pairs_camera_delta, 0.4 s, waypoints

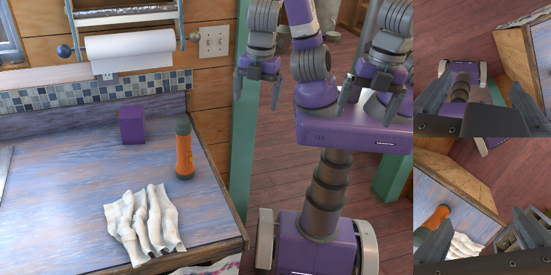R 132 -102 939, 0 80 59, 90 27 -36, 94. L 356 -51 801, -12 84 53, -96 -24 16, 94. Camera 1676, 0 -80 -59

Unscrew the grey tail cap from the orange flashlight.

R: position x=-32 y=+0 z=+4 rotation rx=-0.1 ry=+26.4 rz=+19.5 | L: position x=-65 y=+12 z=+40 rotation rx=-8.4 ry=+3.0 rz=+17.2
